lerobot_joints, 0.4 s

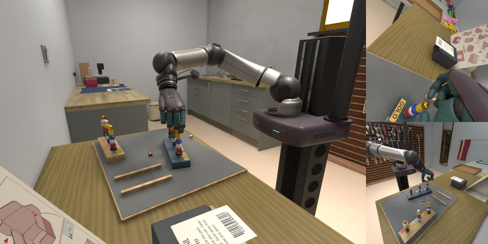R joints 44 65 81 84 -33 63 -61, 558 105 123, 1 0 -100, 2 100 0, 12, tips 17 28 107, 18 66 108, 6 43 74, -10 40 66, -21 39 59. Torso joints 659. Base. Camera 703 667 334, -27 -92 -30, -96 29 -2
{"j1.pos": 43.6, "j2.pos": 65.0, "j3.pos": 81.4, "j4.pos": 83.9, "j5.pos": -32.7, "j6.pos": 63.2, "j7.pos": -60.5, "grip.pos": 13, "thumb_x.pos": 17.3, "thumb_y.pos": 27.6, "thumb_z.pos": 106.8, "index_x.pos": 17.5, "index_y.pos": 66.4, "index_z.pos": 108.2, "middle_x.pos": 6.3, "middle_y.pos": 43.4, "middle_z.pos": 74.4, "ring_x.pos": -10.2, "ring_y.pos": 40.4, "ring_z.pos": 65.6, "little_x.pos": -21.3, "little_y.pos": 38.8, "little_z.pos": 59.4, "t1.pos": 659.2, "forward.pos": 0.0, "left.pos": 0.0, "turn_left.pos": 0.0}

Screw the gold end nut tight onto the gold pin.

{"j1.pos": 25.3, "j2.pos": 73.4, "j3.pos": 83.1, "j4.pos": 59.8, "j5.pos": -36.5, "j6.pos": 103.5, "j7.pos": -104.5, "grip.pos": 13, "thumb_x.pos": 17.0, "thumb_y.pos": 27.0, "thumb_z.pos": 106.8, "index_x.pos": 17.8, "index_y.pos": 66.0, "index_z.pos": 108.3, "middle_x.pos": 6.3, "middle_y.pos": 43.5, "middle_z.pos": 74.6, "ring_x.pos": -10.3, "ring_y.pos": 40.3, "ring_z.pos": 65.7, "little_x.pos": -20.9, "little_y.pos": 38.9, "little_z.pos": 59.5, "t1.pos": 658.6, "forward.pos": 0.0, "left.pos": -0.1, "turn_left.pos": 0.0}
